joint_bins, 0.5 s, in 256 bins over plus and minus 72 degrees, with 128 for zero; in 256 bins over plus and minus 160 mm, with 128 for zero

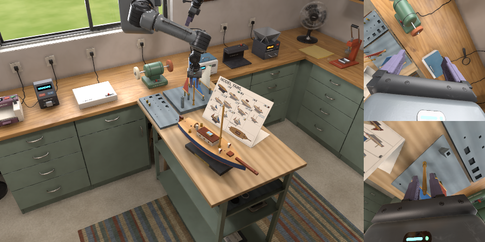R joints 72 9 -118 96 -61 -21 85, 329 -23 186, 0 0 -100, -100 -2 0, 28. L joints -23 130 0 128 -62 26 124, 266 428 459, -34 5 -94, 21 98 -3, 94. Torso joints 773. Base. Camera 363 -1795 1237, -5 79 -61, 100 7 0

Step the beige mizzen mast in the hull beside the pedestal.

127 127 125 125 131 129 127 76 128 128 128 128 128 128 128 255 127 128 128 128
